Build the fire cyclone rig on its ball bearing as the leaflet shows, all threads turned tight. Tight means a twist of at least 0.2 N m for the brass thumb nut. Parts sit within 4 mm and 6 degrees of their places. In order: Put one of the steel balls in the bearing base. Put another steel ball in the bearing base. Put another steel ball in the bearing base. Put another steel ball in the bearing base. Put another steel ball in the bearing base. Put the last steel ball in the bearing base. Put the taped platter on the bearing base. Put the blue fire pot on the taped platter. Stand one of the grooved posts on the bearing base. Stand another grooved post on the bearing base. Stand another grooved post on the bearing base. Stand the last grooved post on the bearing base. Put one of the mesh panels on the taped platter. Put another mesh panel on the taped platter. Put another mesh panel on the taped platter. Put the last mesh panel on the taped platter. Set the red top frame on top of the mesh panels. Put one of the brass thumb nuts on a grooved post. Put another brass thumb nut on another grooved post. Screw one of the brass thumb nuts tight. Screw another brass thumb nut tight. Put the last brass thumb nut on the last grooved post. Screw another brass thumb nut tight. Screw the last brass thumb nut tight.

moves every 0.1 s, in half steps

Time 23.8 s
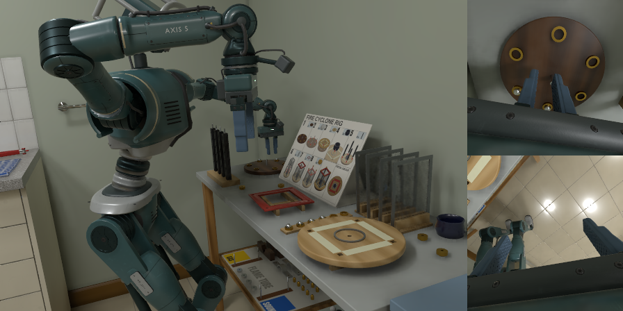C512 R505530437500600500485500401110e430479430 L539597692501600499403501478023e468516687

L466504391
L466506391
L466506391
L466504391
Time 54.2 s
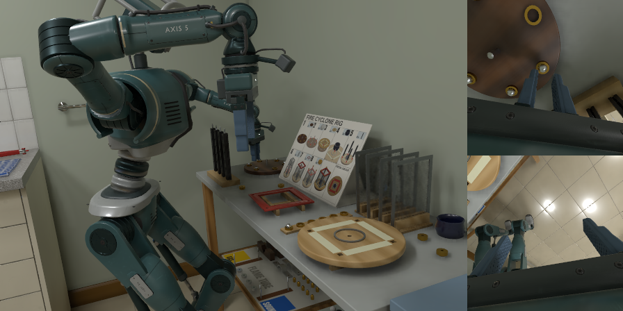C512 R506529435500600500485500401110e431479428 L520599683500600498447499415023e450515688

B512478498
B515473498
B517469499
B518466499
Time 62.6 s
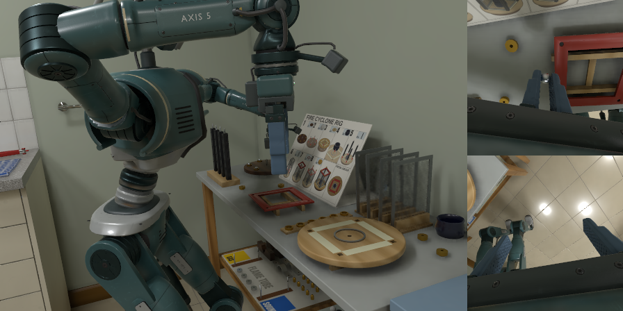C512 R517529397500600500484500401110e442479392 L537592614501600500497500400015e475516650

L503488609
L505488609
L505488609
Re500498500 L504488611e478504502
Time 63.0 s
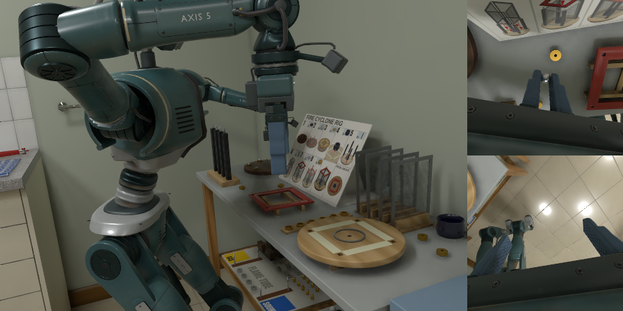C512 R517530397500600500484500401110e442479392 L538589638501600500497500400015e467514652

L504488611e485506500
L505486609e496504501
L503488609
L505490609500500500500
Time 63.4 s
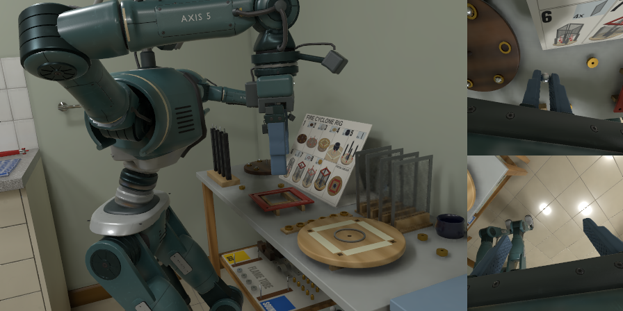C512 R517530397500600500484500401110e442479392 L539587662501600499497499400015e465515652

L505498609
L505514600
L503550570
L502582537
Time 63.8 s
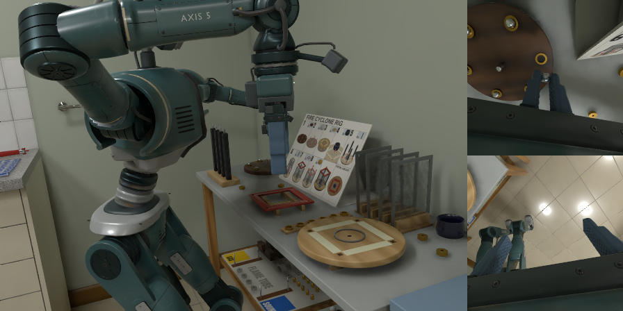C512 R517529397500600500484500401110e442479392 L540594680501600499497499400015e473515651

L502582514
L501560504
L500530500
hold
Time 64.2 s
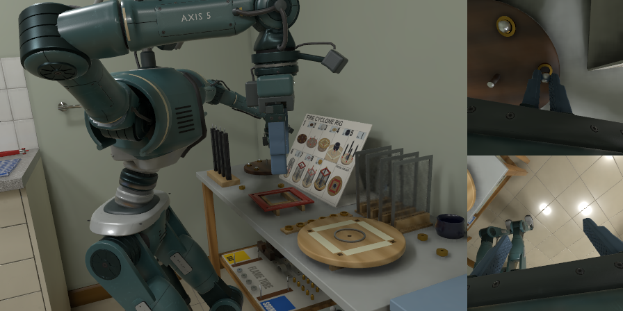C512 R517529397500600500484500401110e442479392 L540605681501600499497500400015e479517650

L498500501
hold
L500500500
hold
L499500498
hold
L501500498
hold
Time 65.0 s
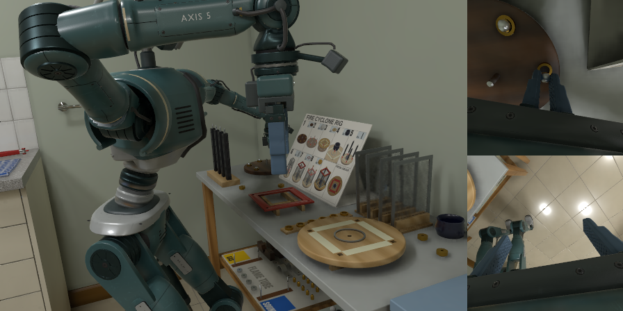C512 R517530397500600500484500401110e442479392 L540605681501600499497500400015e479517650

L500500500
hold
L501506502
L502516501500502500500
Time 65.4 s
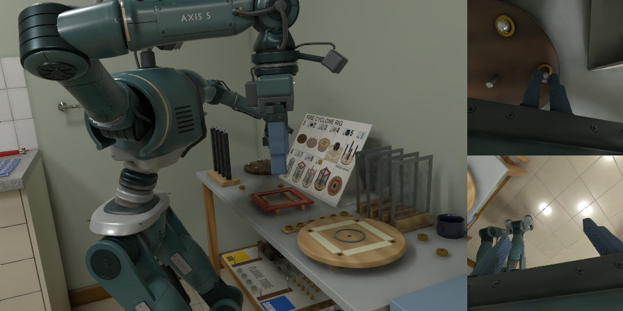C512 R517529397500600500484500401110e442479392 L540606681501600499497499400015e479517650

L502522501
L502520501
L501514502500500500510
L500506500500500500508
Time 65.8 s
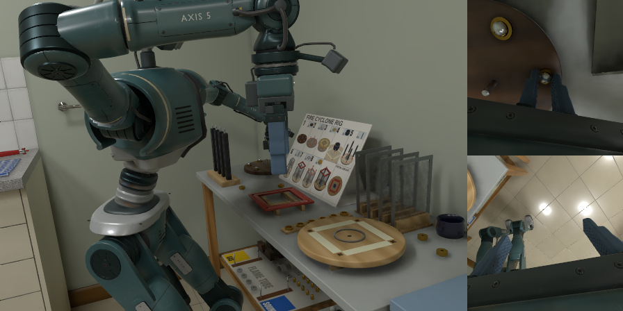C512 R517529397500600500484500401110e442479392 L541609681501600499496499400023e482518649

hold
hold
L500486500
L500462500
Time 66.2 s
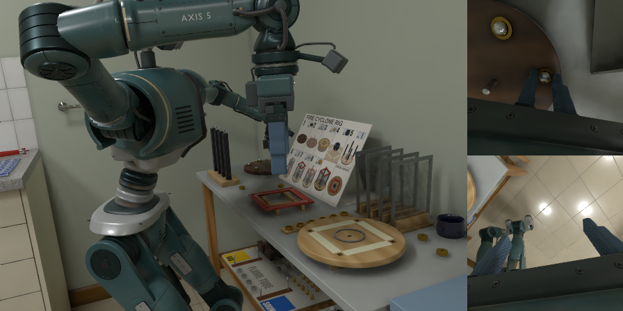C512 R517530397500600500484500401110e442479392 L541607681501600499496499400023e482518649

L500434500
L500410500
L501402489
L503402474
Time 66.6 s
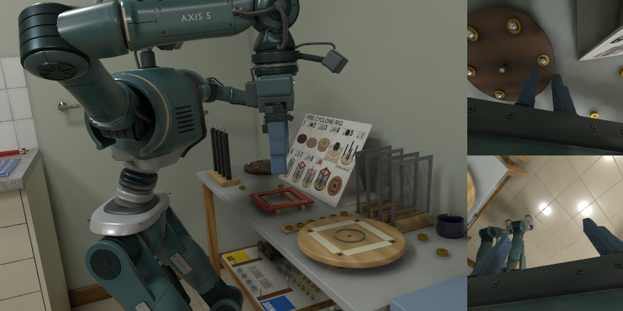C512 R517530397500600500484500401110e442479392 L541588679501600500496500400023e473515651

L506426448501500502506
Re502500499 L512460418e480504502
L512488424
L506498461
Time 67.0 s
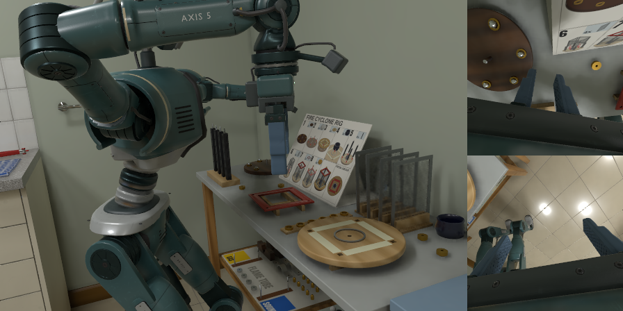C512 R517530397500600500484500401110e442479392 L543579665501600500496500400029e469515651

hold
hold
hold
hold
hold
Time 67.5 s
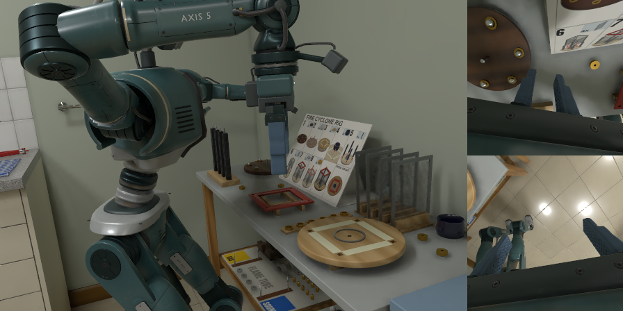C512 R517530397500600500484500401110e442479392 L543580665500600500496500400029e469515651

L505502474500500500503
L509504443500500500507
L514506417
L516508400500500500504
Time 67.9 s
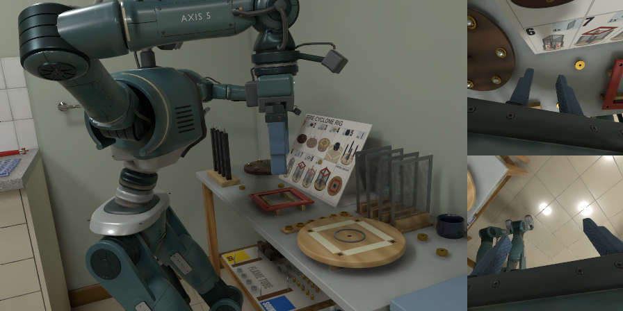C512 R517529397500600500484500401110e442479392 L545581651500600500496500400039e469515651

L516510392
L516510392498500501505
L517510391
L517510391500500500504
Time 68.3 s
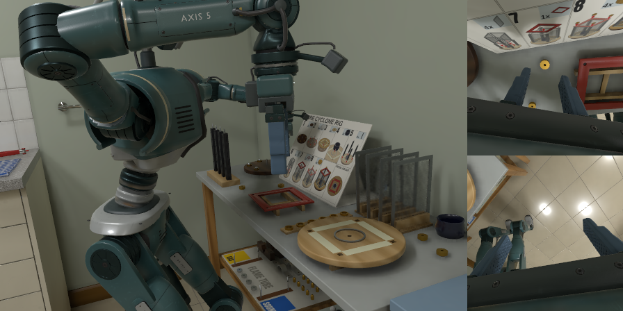C512 R517529397500600500484500401110e442479392 L548583627500600500496500400048e476515650

L517510391
L516510392499500498505
Re500500500 L517508389e564496478
L517508391498500501504
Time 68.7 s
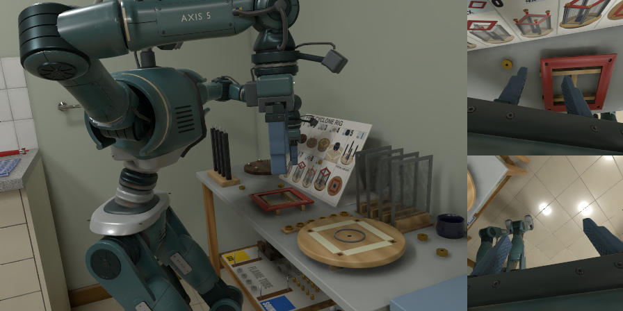C512 R517529397500600500484500401110e442479392 L552585603501600500496500400057e489515647

L518508393
L516512392500500500504
L516510392
L516508392500500500505
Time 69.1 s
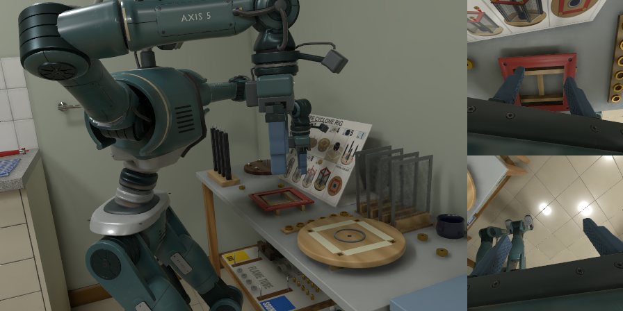C512 R517529397500600500484500401110e442479392 L555587579500600500496500400065e505515638

L517508391e576500437
L517510391498500501504e575500427
L517510391
L517508391499500498505
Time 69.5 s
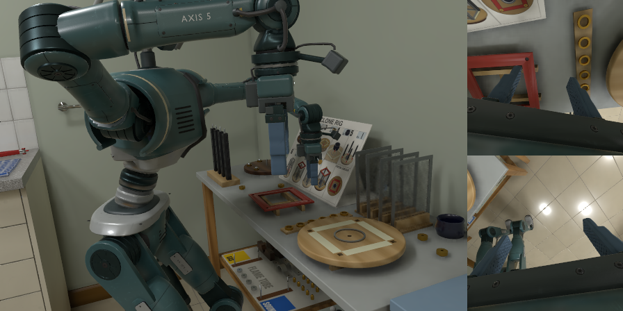C512 R517530397500600500484500401110e442479392 L559589555500600500496500400074e522516623

L515508390
L516510392500500500504
L517510391
L518508393500500500504
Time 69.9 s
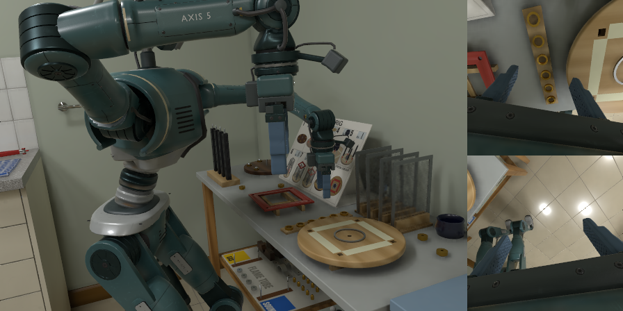C512 R517529397500600500484500401110e442479392 L562591531500600500496500400083e533519602

L516510392e527508403
L515510390498500499505e522508394
L516510392
L518510393500500500504
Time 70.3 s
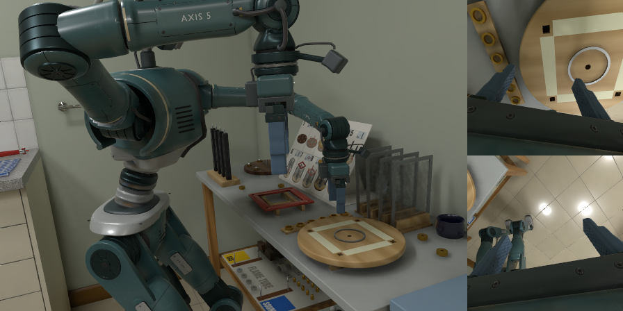C512 R517530397500600500484500401110e442479392 L565594507500600500497500400092e538521579

L517510396
L513510405
L509518435
L506528469
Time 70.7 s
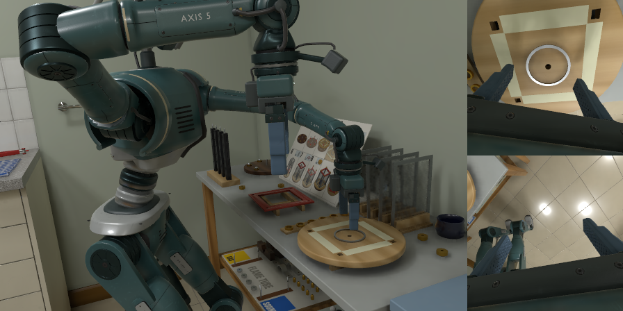C512 R517530397500600500484500401110e442479392 L568597490499600500497500400093e536525557

L506522490
hold
hold
hold
hold
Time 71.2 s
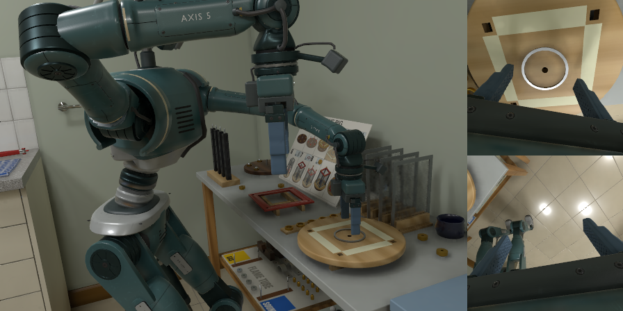C512 R517530397500600500484500401110e442479392 L568599489500600500496500400093e535527555

L498512501
L498524501499502498500
L498526501
L500520500
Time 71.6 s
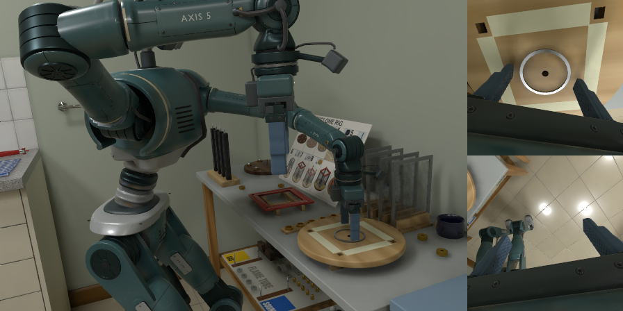C512 R517530397500600500484500401110e442479392 L568603489500600500496500400093e535529555

L500518500
L500518500
hold
hold
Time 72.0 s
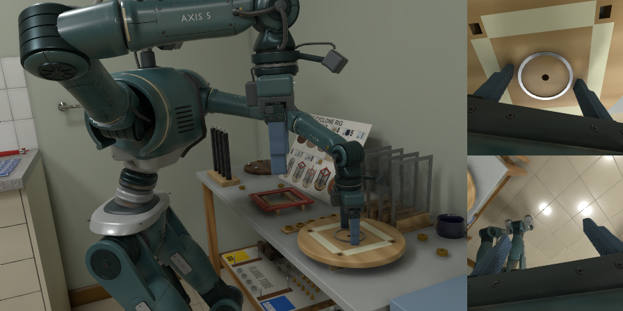C512 R517530397500600500484500401110e442479392 L568606489500600500496500400093e534531555

L500500500500500500460
L500500500500500500460
L500500500500500500460
L500500500500500500460
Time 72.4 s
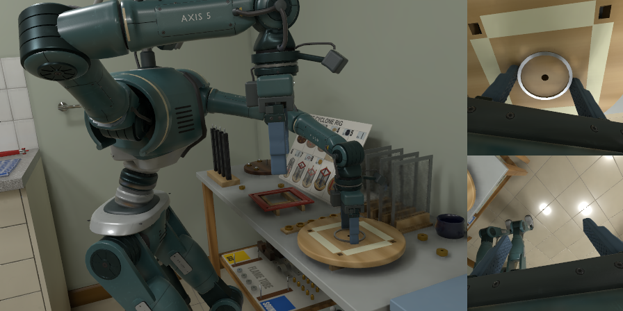C512 R517530397500600500484500401110e442479392 L568606489501600500496500400080e534531555

L500500500500500500490
L500500500500500500490
L500500500500500500490
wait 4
L500474500
L500446500
L501414498
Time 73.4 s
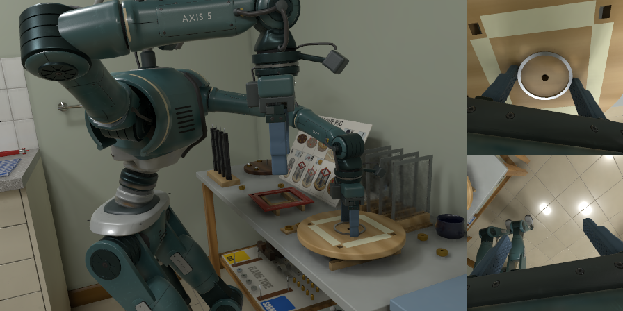C512 R517530397500600500484500401110e442479392 L568599490500600500496500400080e535528556

L500398500
L500390500
L499394502
L495400512
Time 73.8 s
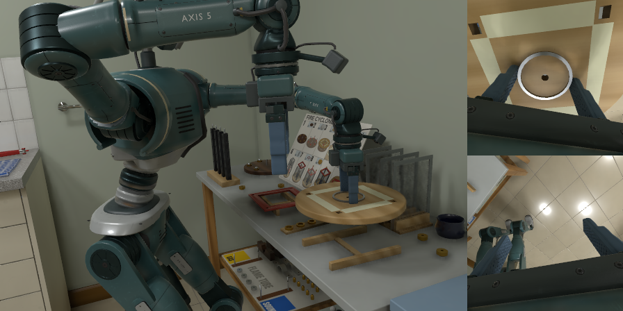C512 R517530397500600500484500401110e442479392 L568577490501600500496500400080e537516559

L491406527
L483420550498498501500
L476436569
L471458583
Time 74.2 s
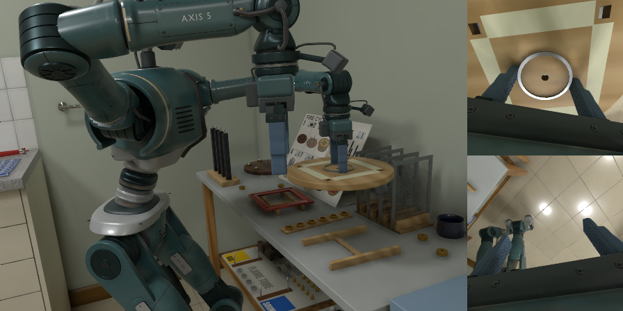C512 R517530397500600500484500401110e442479392 L563562502501600499496499400080e538507572

L469472590
L469482592
L468484594
L468484594502498499500
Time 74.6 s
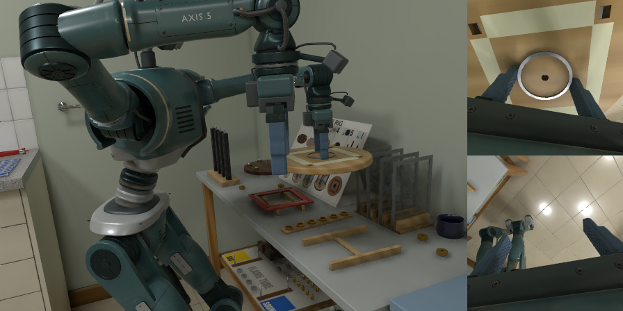C512 R517530397500600500484500401110e442479392 L557558522501600499496499400080e536505593

L468484592
L468486592
L468486594e456492587
L470484593
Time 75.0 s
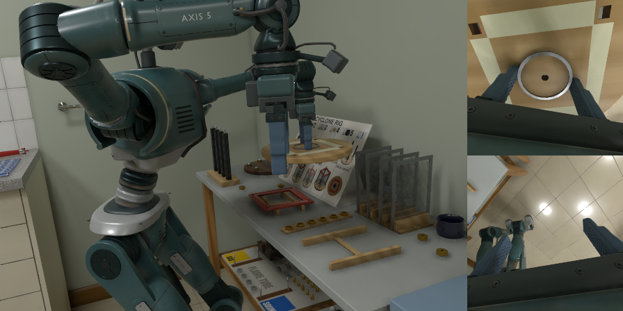C512 R517529397500600500484500401110e442479392 L550555543501600500497500400080e528504613

L468484592
L468484592501498502500
L468484594
L470484593
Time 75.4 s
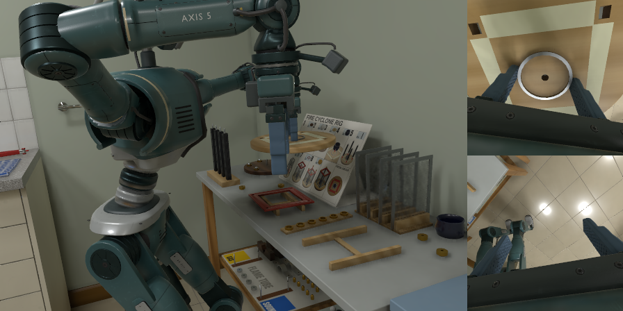C512 R517530397500600500484500401110e442479392 L543552563501600500498500400080e514505630

L470484593
L472484593
L474484594500498500500
L478484593
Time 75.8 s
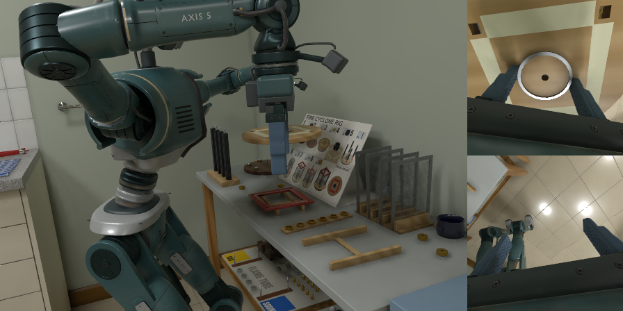C512 R517530397500600500484500401110e442479392 L538550584501600499498499400080e496509643

L481484595
L483482596
L486482597
L489484596500498500500
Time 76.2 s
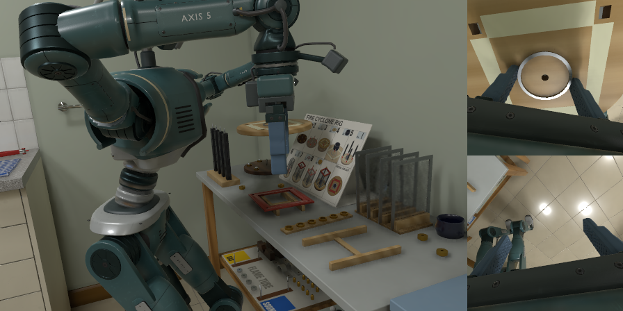C512 R517529397500600500484500401110e442479392 L534546605501600499498499400080e478512650

L494484597
L496484597
L498484596e463514502
L498482596502498499500e473514499
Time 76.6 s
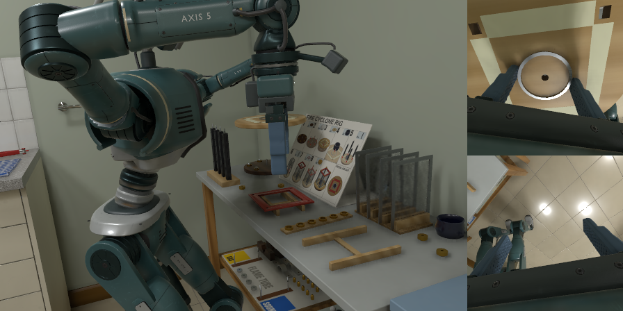C512 R517530398500600500484500401110e442479392 L533544626501600499499499400080e467515652

L500482598e480510502
L502482597500498500500e484506500
L500484598e494506500
L502484595
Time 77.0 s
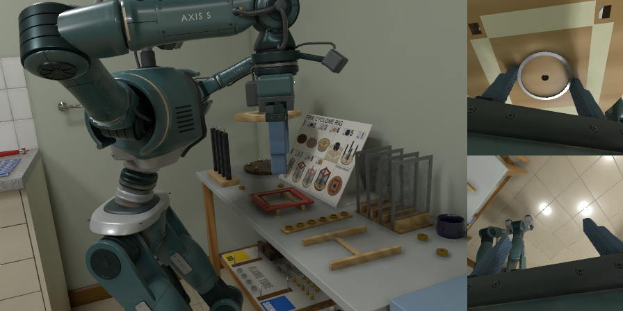C512 R517529398500600500484500401110e442479392 L533541647501600499500499400080e464517652

L500484598502498499500
L502482597
L502480597
L502480595
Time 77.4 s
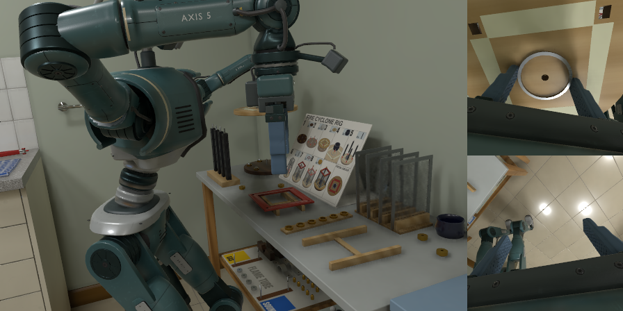C512 R517529398500600500484500401110e442479392 L533538669501600499500499400080e466516652

L502482597502498499500
L504482596
L504488596
L504510588
